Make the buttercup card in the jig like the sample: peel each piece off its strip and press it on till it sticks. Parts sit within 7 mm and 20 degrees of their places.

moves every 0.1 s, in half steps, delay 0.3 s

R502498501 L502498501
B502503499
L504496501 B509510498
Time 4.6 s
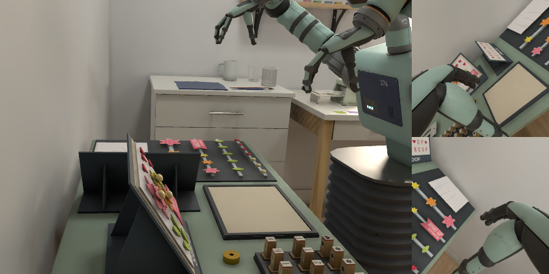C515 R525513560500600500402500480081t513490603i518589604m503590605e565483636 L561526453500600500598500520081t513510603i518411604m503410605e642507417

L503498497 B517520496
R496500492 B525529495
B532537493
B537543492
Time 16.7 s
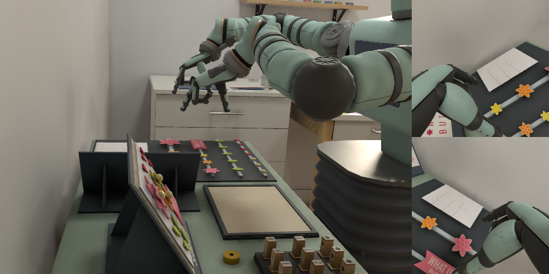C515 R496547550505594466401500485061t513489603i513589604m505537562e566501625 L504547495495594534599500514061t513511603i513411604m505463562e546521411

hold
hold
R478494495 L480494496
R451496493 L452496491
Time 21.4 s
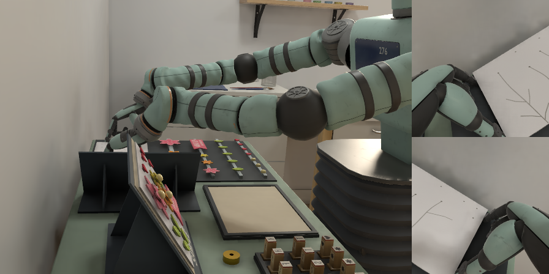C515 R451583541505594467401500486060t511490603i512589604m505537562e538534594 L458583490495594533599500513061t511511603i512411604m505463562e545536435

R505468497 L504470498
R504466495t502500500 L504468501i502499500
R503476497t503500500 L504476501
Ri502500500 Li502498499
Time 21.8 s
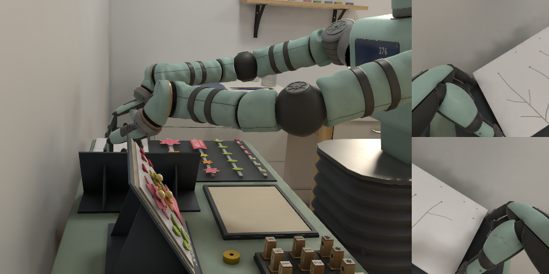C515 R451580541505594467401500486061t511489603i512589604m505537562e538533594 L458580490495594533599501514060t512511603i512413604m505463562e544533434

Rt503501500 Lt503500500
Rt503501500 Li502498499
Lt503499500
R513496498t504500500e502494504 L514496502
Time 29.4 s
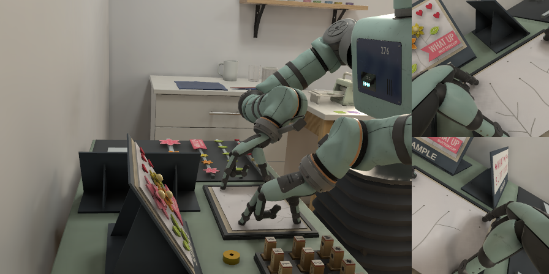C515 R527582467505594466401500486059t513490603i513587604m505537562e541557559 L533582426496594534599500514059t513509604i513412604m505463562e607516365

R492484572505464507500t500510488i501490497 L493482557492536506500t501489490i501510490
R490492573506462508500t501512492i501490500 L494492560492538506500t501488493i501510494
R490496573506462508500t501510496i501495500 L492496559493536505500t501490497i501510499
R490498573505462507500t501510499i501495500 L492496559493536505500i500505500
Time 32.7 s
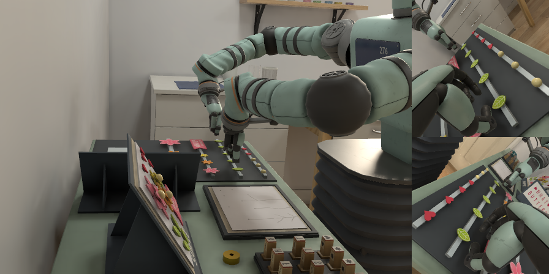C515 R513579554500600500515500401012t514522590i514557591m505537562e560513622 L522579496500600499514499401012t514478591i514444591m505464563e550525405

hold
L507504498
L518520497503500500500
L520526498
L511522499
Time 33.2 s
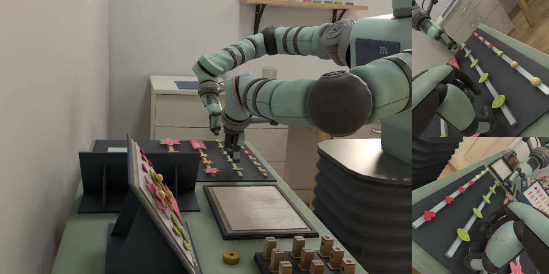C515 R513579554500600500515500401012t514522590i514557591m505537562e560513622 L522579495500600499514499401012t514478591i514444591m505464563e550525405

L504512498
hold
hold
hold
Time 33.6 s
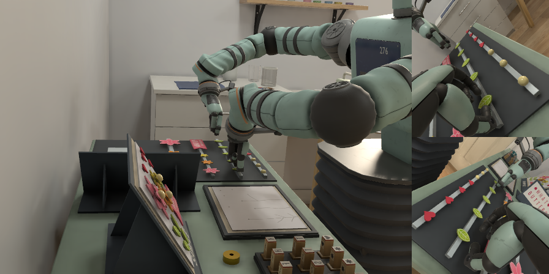C515 R513579554500600500515500401012t514522590i514557591m505537562e560513622 L524584495500600500514500401012t514478591i514444591m505464563e552530404

Lt501495499i501505500
hold
Lt500495500
Lt500501500i500501500
L503498500t500500499i500501499m500500499
Lt500499499i500502499m500500497
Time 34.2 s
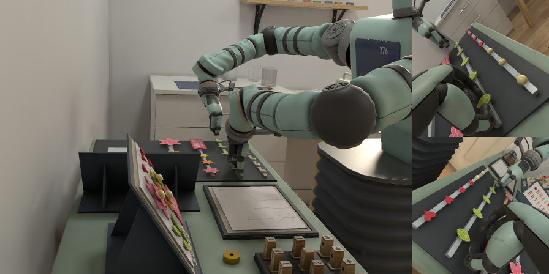C515 R513579554500600500515500401012t514522590i514557591m505537562e560513622 L524584495500600500514500401007t515475590i515447591m505464563e552530404

Lt500497499i500503499
Li500503499m500500497
Lm500500497
Lt500497499i500502500
Lm500500497
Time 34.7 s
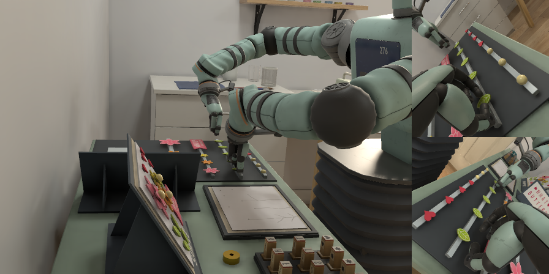C515 R513579554500600500515500401012t514522590i514557591m505537562e560513622 L524585495500600500514500401005t515474590i515450590m505464560e552530404

Li500503500
Lt501496499m500500497
hold
L501496498m500499498
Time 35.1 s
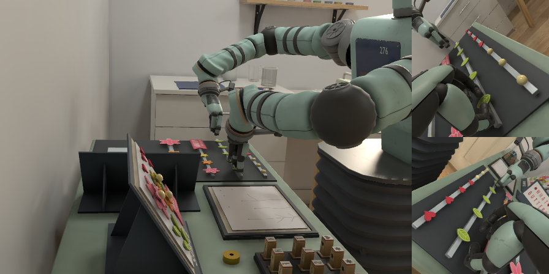C515 R513579554500600500515500401012t514522590i514557591m505537562e560513622 L524584495500600500514500401004t514474590i515450591m505463557e552529404

L501490498
L501480498m500499500
L503470500t500498499i500502499m500500501
L504472498m500500502
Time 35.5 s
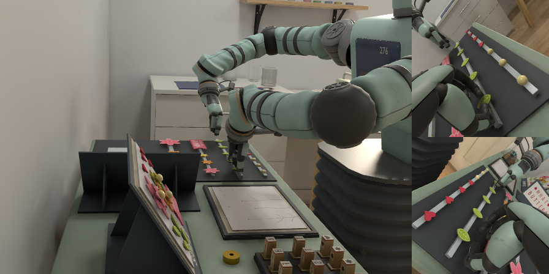C515 R513579554500600500515500401012t514522590i514557591m505537562e560513622 L524584495500600500514500401004t515474590i515451591m505463554e552529404

L503482497t500499500i500501499m500501503
hold
Lm500500503
L503498500
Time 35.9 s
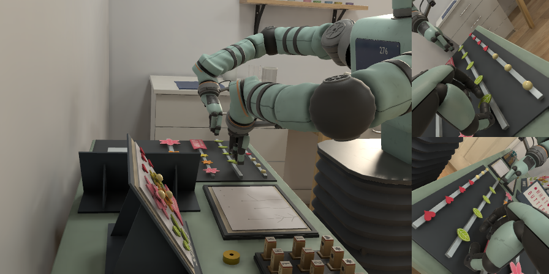C515 R513579554500600500515500401012t514522590i514557591m505537562e560513622 L524580495500600500514500401004t515473590i515450592m505463555e551526404

L506494490500494500500m500500502
L510486469500484500500i500502499
L516484448500474500500
L521490429500468500500
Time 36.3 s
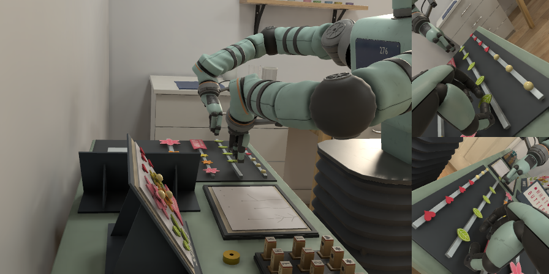C515 R513579554500600500515500401012t514522590i514557591m505537562e560513622 L524579495500600500515500401004t515473591i515450591m505463558e551526403

L525496421500466500500
L524498419500466500500
L523498420500466500500
L522498422500464500500
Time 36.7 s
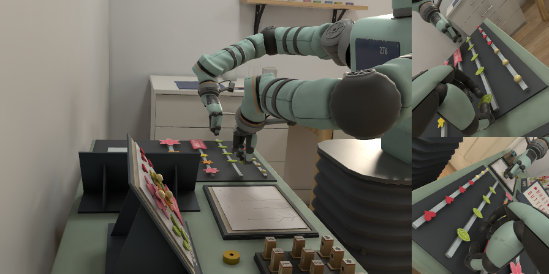C515 R513579554500600500515500401012t514522590i514557591m505537562e560513622 L528577483500600500535500406004t515474591i515451591m505463559e560523390

L523498420498464499500
L523498420498466499500
L525498421500466500500
L525498421500466500500
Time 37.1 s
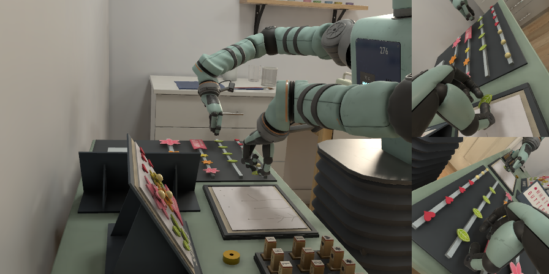C515 R513579554500600500515500401012t514522590i514557591m505537562e560513622 L532577467500600501556501417004t515474591i515451591m505463559e571521380

L522500422498466499500
L522500422497466500500
L522504424499464502500
L521514429500464500500
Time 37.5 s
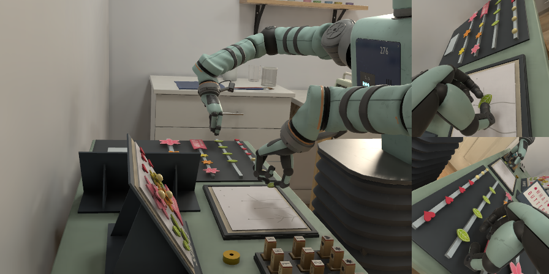C515 R513579554500600500515500401012t514522590i514557591m505537562e560513622 L537577450500600501576501435004t515474591i515451591m505463559e588516370

L516524448498474499500
L508530472498486499500
L504528493
L503518500
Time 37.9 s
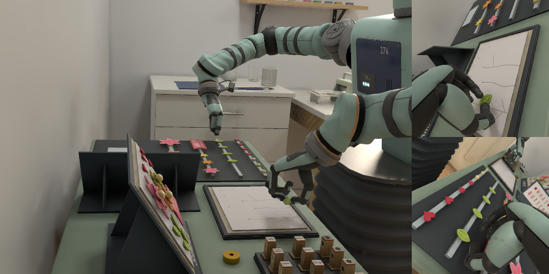C515 R513579554500600500515500401012t514522590i514557591m505537562e560513622 L542579432500600500591500459004t515474591i515451591m505463559e604509365

L502510501
hold
Lt500497499
Lm500500499
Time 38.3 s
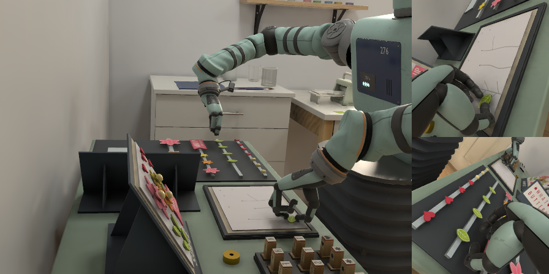C515 R513579554500600500515500401012t514522590i514557591m505537562e560513622 L543585430500600500593500463004t515474591i515451591m505463559e604511365

Li501503499
Lt500498500i500502500
Lt500500501i500500501m500500501
Lt500501500i500499500m500500501
Lt500502500i500498500
Lt500503500i500497500
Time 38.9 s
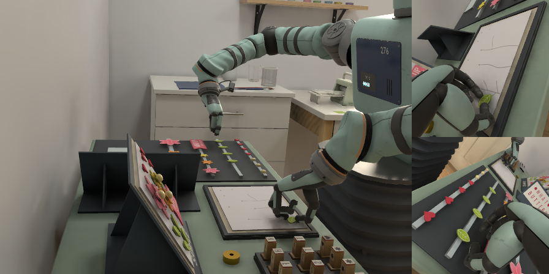C515 R513579554500600500515500401012t514522590i514557591m505537562e560513622 L543585430500600500593500463004t515474590i515451591m505463558e604512365

Lt500504501i500496500
Lt499504500i499496500
Lt500503500i499496500
Lt500502500i500499500
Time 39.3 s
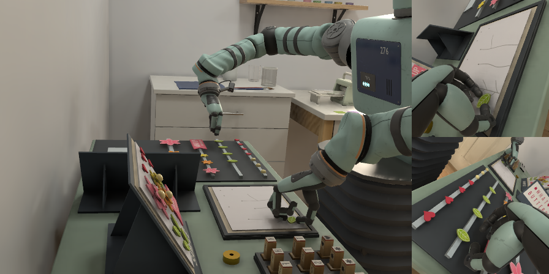C515 R513579554500600500515500401012t514522590i514557591m505537562e560513622 L543585430500600500593500463008t515477590i515448591m505463559e604512365

Lt500499500
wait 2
L503492500
L503484500i499500500
L495482503502500504500i499498500m500500501
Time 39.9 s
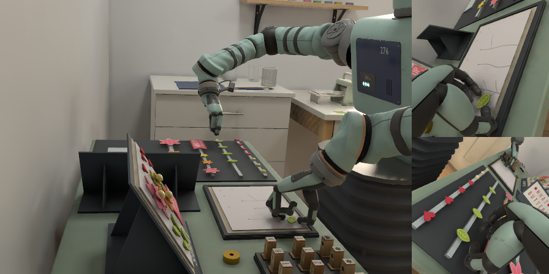C515 R513579554500600500515500401012t514522590i514557591m505537562e560513622 L543585430500600500593500463011t514478590i515445591m505463559e604512365

L482488509505500512500i499498501m500500502
L482494509505500512500m500500503
L492496504
hold
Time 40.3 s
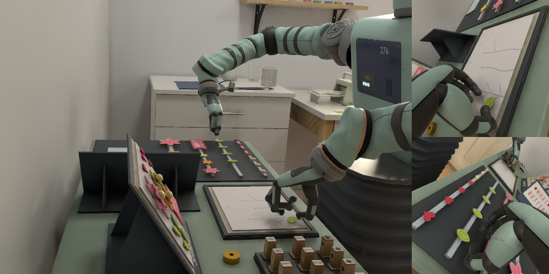C515 R513579554500600500515500401012t514522590i514557591m505537562e560513622 L541583431496600502593504463012t514478590i514444591m505464560e604512365

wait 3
L502498501
hold
L502498501
L502498501
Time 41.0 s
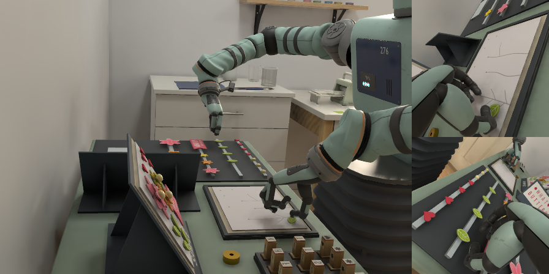C515 R513579554500600500515500401012t514522590i514557591m505537562e560513622 L539583431494600503593507463012t514478590i514443592m505464562e604513365

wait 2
L503502500
L503506500
L502508501
L500506500
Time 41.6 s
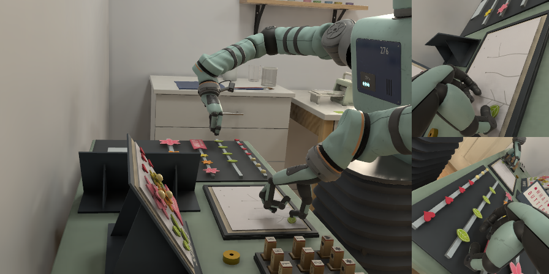C515 R513579554500600500515500401012t514522590i514557591m505537562e560513622 L539583432494600503593507463012t514478590i514443592m505464562e604513365

Lt500500501
hold
hold
L500486500
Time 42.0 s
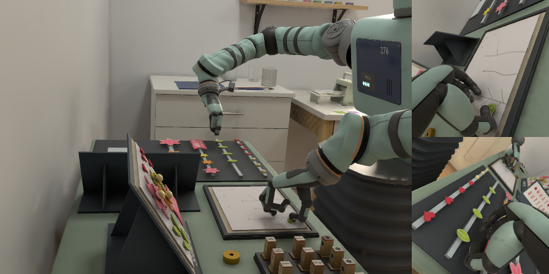C515 R513579554500600500515500401012t514522590i514557591m505537562e560513622 L539584432494600503593507463012t514478589i514443592m505464562e603514365

L499472504499502502500t500501502
L495462527499512502500
L492462553500524500500t501500500
L484476578498532499500t500500499e432522518
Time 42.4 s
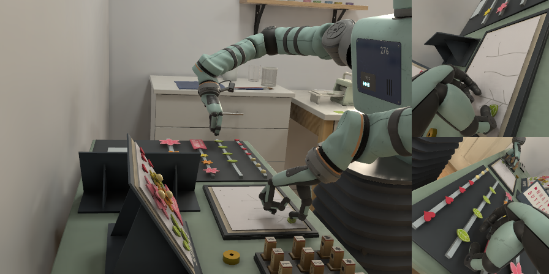C515 R513579554500600500515500401012t514522590i514557591m505537562e560513622 L539583432494600503592507463012t514478590i514443592m505464562e603514365

L478490594498536499500e412536530
L477496598498536499500
L478496600498536499500
L478496600498536499500
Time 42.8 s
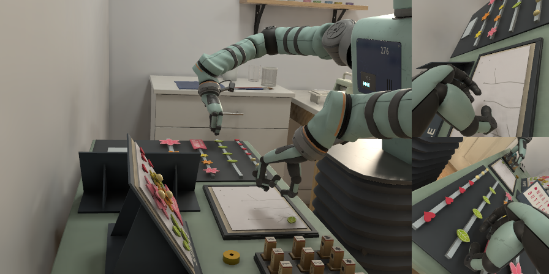C515 R513579554500600500514500401012t514522590i514557591m505537562e560513622 L536577445495600502584506446012t514478591i514443592m505464562e595515367

L480496598498536499500
L478496600500536500500
L478496600500536500500
L478496597500536497500
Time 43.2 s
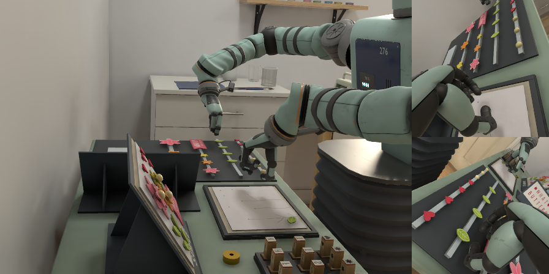C515 R513579554500600500515500401012t514522590i514557591m505537562e560513622 L530577467497600502566503425012t514478590i514443592m505464562e574522378

L478496597500536497500
L480498598500536500500
L480498595500536500500
L484504578500532500500
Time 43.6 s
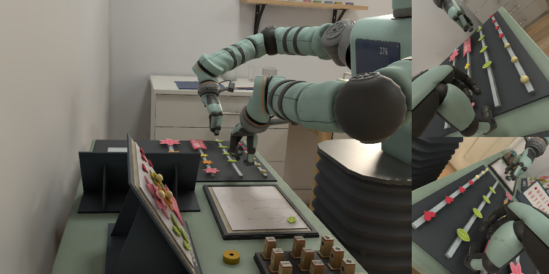C515 R513579554500600500515500401012t514522590i514557591m505537562e560513622 L525577489499600501542501409012t514478590i514443592m505464562e557524394

L489508556500524500500
L495504527500514500500
hold
L501498498
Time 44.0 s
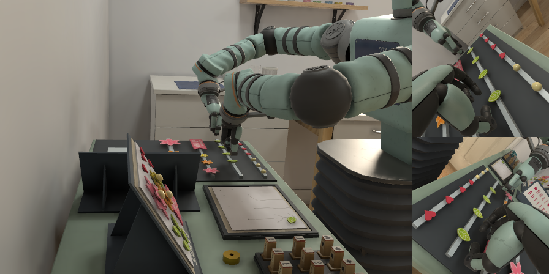C515 R513579555500600500515500401012t514522590i514557591m505537562e560513622 L520578509501600500516500401012t514478590i514443592m505464562e545525417

hold
hold
hold
L503496497
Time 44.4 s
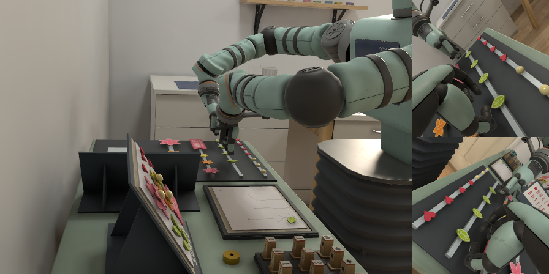C515 R513579554500600500515500401012t514522590i514557591m505537562e560513622 L520579510500600500514500401012t514478590i514443592m505464562e545526418

L508504496
L518520497
L520526498500500503500
L511520499
L504512498
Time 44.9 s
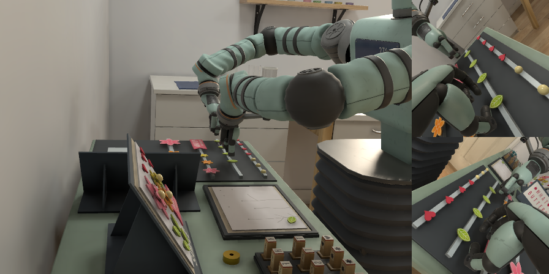C515 R513579554500600500515500401012t514522590i514557591m505537562e560513622 L521581510500600500514500401012t514478590i514443592m505464562e545527418

hold
hold
hold
hold
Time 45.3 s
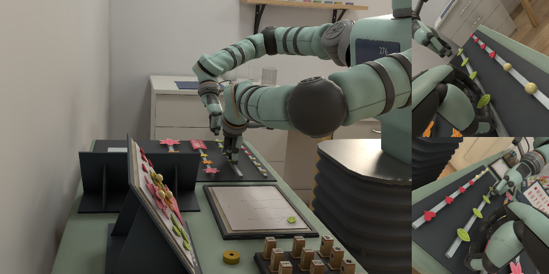C515 R513579554500600500515500401012t514522590i514557591m505537562e560513622 L522584510499600500514500401012t514478590i514443592m505464562e546529418

hold
L503496497
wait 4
L503498500
hold
hold
L503498497
hold
Lt500498500i500503500
Lt501495500i501505500
hold
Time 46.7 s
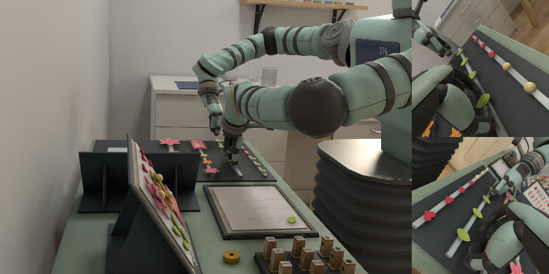C515 R513579554500600500515500401012t514522590i514557591m505537562e560513622 L522585510499600500514500401012t514478590i514443592m505464562e546530418

Li500504500
Lt500498500i500502500
hold
Lt500501499i501502499
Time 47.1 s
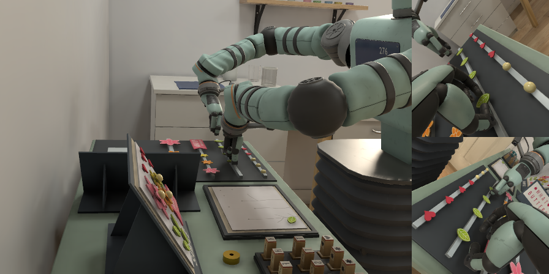C515 R513579554500600500515500401012t514522590i514557591m505537562e560513622 L522585510499600500514500401005t515474590i515448592m505464562e546530417

Lt500499498i501504498m500500498
Lt500499499m500500497
Lt500498500i500504499
Lt500498500m500500497
hold
Lm500500497
L501492498i501504498
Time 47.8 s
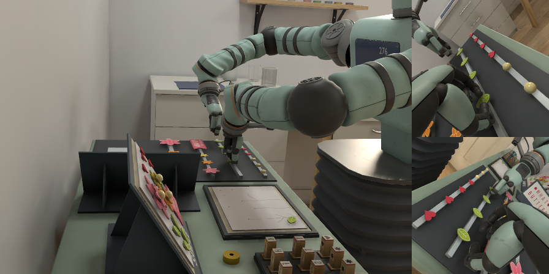C515 R513579555500600500515500401012t514522590i514557591m505537562e560513622 L522585510499600500514500401004t515473589i515450591m505463560e546530418

L501486498m500500497
L503474497t501497499i501504498
L504466498i500504499m500499498
L503476500t500497499i500502500m500499500
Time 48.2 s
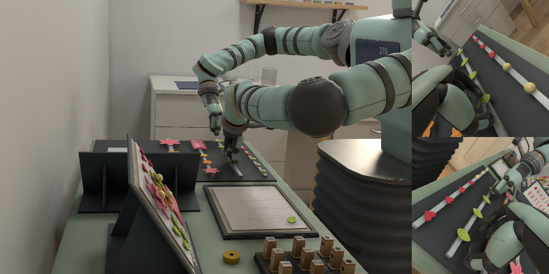C515 R513579554500600500515500401012t514522590i514557591m505537562e560513622 L522584510499600500514500401004t514474590i515450591m506463556e546529417

Lt500498499m500500501
Lm500500502
hold
L504494495500498500500t500499500m500500502
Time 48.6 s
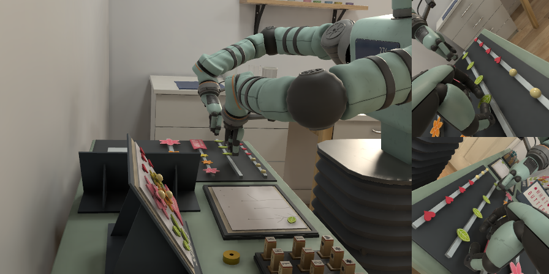C515 R513579554500600500515500401012t514522590i514557591m505537562e560513622 L522579510499600500514500401005t515474590i515451592m506463554e545526417

L505488478500494500500i500501499m500500502
L509484455500488500500m500501503
L514488428500482500500
L518494405501478498500m500500502
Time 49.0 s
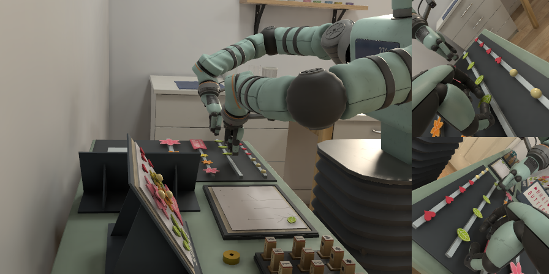C515 R513579554500600500515500401012t514522590i514557591m505537562e560513622 L522579509499600500515500401004t515474590i515451592m506463556e545526417

L520496396501476498500i500501500m500500502
L518498395500474500500
L518498395498476499500
L520498396498476499500t500500499
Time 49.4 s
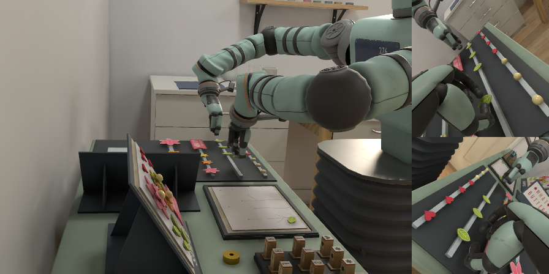C515 R513579554500600500515500401012t514522590i514557591m505537562e560513622 L525577495499600500527501404004t515474590i515451591m506464559e551524402

L518498398498476499500
L517498396498476499500
L518498395500476500500t500499500
L518498395500476500500t500498500i500502499
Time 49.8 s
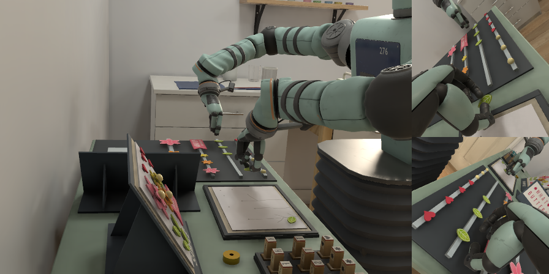C515 R513579554500600500514500401012t514522590i514557591m505537562e560513622 L529577472499600501545501411004t515474590i515451592m506464560e566520384

L517500396498476499500m500500499
L517500399498476499500
L516508414499478502500
L513518429499480502500
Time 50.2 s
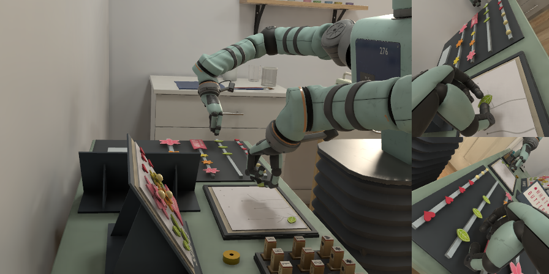C515 R513579554500600500515500401012t514522590i514557591m505537562e560513622 L533577446499600501562501422004t515474590i515451592m506464560e589511369

L508526460498488499500t500499500i500501500
L504530485498494499500m500500501
L501524496
L500514500500500500500
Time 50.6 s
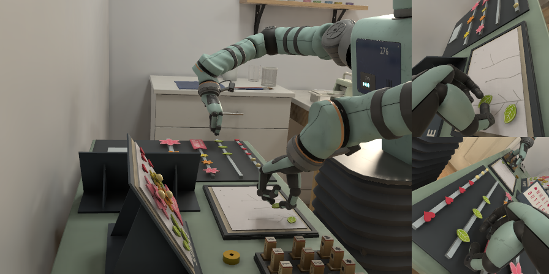C515 R513579554500600500514500401012t514522590i514557591m505537562e560513622 L536579430499600500573501432004t515474590i515451592m506464560e600506366

L502504501
hold
hold
Lt500499500
